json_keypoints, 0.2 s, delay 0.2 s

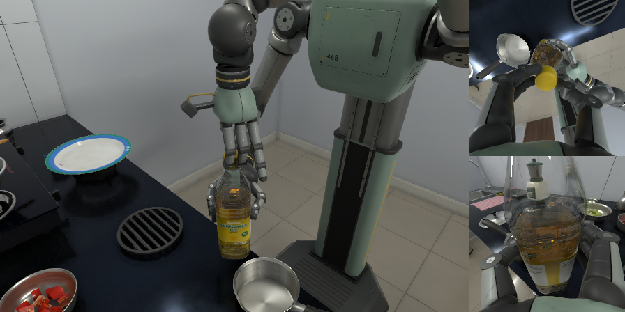R 586 -2 164, 78 59 -20, 60 -80 0, 68, tips 0 -43 144, 23 42 147, 0 43 146, -23 43 147. L 583 -1 314, -3 -2 -100, -42 -91 3, 27, tips 0 21 143, 23 -16 146, 0 -24 146, -23 -87 141. Camera 954 376 625, -60 -61 -51, -71 70 -1
{"right": {"points": [491.8, -72.9, 188.2, 559.1, 33.1, 164.3, 612.3, -37.4, 164.5], "thumb": [0.0, -43.1, 144.5], "index": [23.0, 42.1, 146.5], "middle": [0.0, 42.8, 146.2], "ring": [-23.0, 43.2, 146.9]}, "left": {"points": [587.0, 1.6, 433.8, 573.3, -22.3, 314.7, 593.3, 20.5, 313.2], "thumb": [0.0, 21.4, 143.5], "index": [23.0, -16.4, 145.6], "middle": [0.0, -23.7, 146.1], "ring": [-23.0, -87.2, 141.2]}}

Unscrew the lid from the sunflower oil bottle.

{"right": {"points": [490.9, -71.9, 189.8, 563.7, 27.6, 166.0, 607.3, -31.6, 165.8], "thumb": [0.0, -1.7, 132.2], "index": [23.0, 17.0, 141.9], "middle": [0.0, 18.2, 142.4], "ring": [-23.0, 19.4, 143.1]}, "left": {"points": [586.1, -1.8, 434.6, 585.7, -20.3, 314.9, 577.2, 10.7, 314.5], "thumb": [0.0, -12.7, 124.5], "index": [23.0, 9.2, 133.4], "middle": [0.0, 9.0, 132.0], "ring": [-23.0, -88.3, 140.8]}}
